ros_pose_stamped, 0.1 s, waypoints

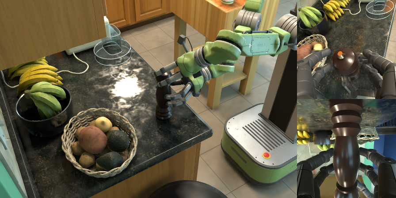R 816 83 106, 98 -6 -19, 6 100 -1, 44, tips 19 -29 146, 18 30 146, -18 30 146, -18 -30 146. L 813 84 193, 45 -62 -64, -89 -40 -24, 65, tips 18 41 146, 18 -40 147, -18 -40 147, -18 41 146. Camera 1245 785 844, -34 -65 -68, -87 49 -4
right_pose: {position: {x: 0.8160, y: 0.0829, z: 0.1062}, orientation: {x: 0.022, y: 0.771, z: -0.024, w: 0.636}}
right_gripper: {position: 0.0436}
right_thumb: {thumb_x: 0.0189, thumb_y: -0.0292, thumb_z: 0.1458}
right_index: {index_x: 0.0184, index_y: 0.0303, index_z: 0.1463}
right_middle: {middle_x: -0.0184, middle_y: 0.0302, middle_z: 0.1461}
right_ring: {ring_x: -0.0184, ring_y: -0.0302, ring_z: 0.1462}
left_pose: {position: {x: 0.8130, y: 0.0837, z: 0.1933}, orientation: {x: 0.733, y: -0.533, z: 0.402, w: 0.131}}
left_gripper: {position: 0.0650}
left_thumb: {thumb_x: 0.0182, thumb_y: 0.0406, thumb_z: 0.1463}
left_index: {index_x: 0.0184, index_y: -0.0404, index_z: 0.1467}
left_middle: {middle_x: -0.0184, middle_y: -0.0405, middle_z: 0.1470}
left_ring: {ring_x: -0.0184, ring_y: 0.0406, ring_z: 0.1462}

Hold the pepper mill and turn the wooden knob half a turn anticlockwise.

right_pose: {position: {x: 0.8161, y: 0.0820, z: 0.1059}, orientation: {x: 0.021, y: 0.770, z: -0.022, w: 0.637}}
right_gripper: {position: 0.0293}
right_thumb: {thumb_x: 0.0184, thumb_y: 0.0013, thumb_z: 0.1330}
right_index: {index_x: 0.0184, index_y: -0.0135, index_z: 0.1256}
right_middle: {middle_x: -0.0184, middle_y: -0.0133, middle_z: 0.1257}
right_ring: {ring_x: -0.0184, ring_y: 0.0133, ring_z: 0.1254}
left_pose: {position: {x: 0.8135, y: 0.0839, z: 0.1930}, orientation: {x: 0.735, y: -0.531, z: 0.401, w: 0.130}}
left_gripper: {position: 0.0636}
left_thumb: {thumb_x: 0.0182, thumb_y: 0.0390, thumb_z: 0.1468}
left_index: {index_x: 0.0184, index_y: -0.0389, index_z: 0.1468}
left_middle: {middle_x: -0.0184, middle_y: -0.0389, middle_z: 0.1470}
left_ring: {ring_x: -0.0184, ring_y: 0.0392, ring_z: 0.1467}
